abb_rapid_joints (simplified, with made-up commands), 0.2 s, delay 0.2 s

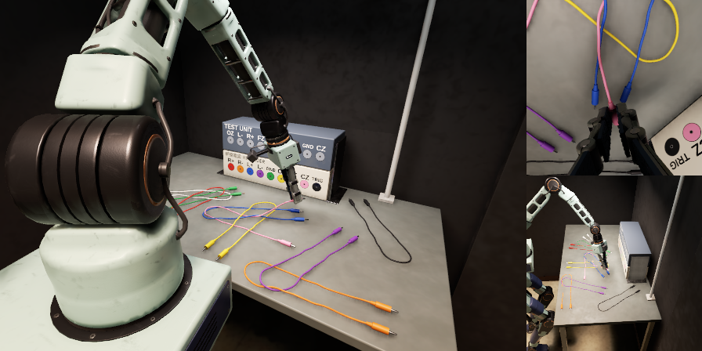R joints -21 43 -31 106 11 24 41, 567 -99 75, 20 -27 -94, 78 62 -1, 11. Torso joints 347. Base. Camera -157 -224 444, 88 28 -39, 31 -95 3
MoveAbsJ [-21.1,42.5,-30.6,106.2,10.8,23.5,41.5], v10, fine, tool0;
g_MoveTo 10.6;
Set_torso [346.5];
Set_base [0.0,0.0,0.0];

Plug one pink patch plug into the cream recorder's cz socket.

MoveAbsJ [0.1,41.6,-8.8,99.0,3.9,20.6,8.0], v500, fine, tool0;
g_MoveTo 0.0;
Set_base [0.1,0.0,0.0];
